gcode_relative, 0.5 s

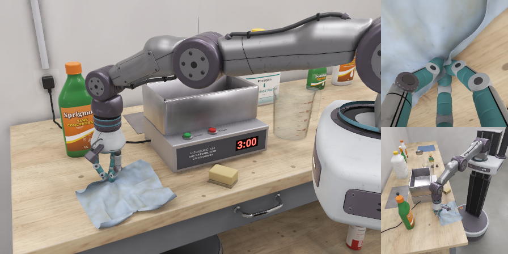R 590 -45 23, 8 -1 -100, 93 -36 8, 0, tips 0 -7 126, 4 2 125, -4 2 124. Camera 165 571 461, 31 -86 -40, -94 -34 -1

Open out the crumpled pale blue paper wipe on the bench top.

G91 G1 X24.8 Y-11.3 Z3.3 A-2.2 B-6.5 C8.3 S28.9
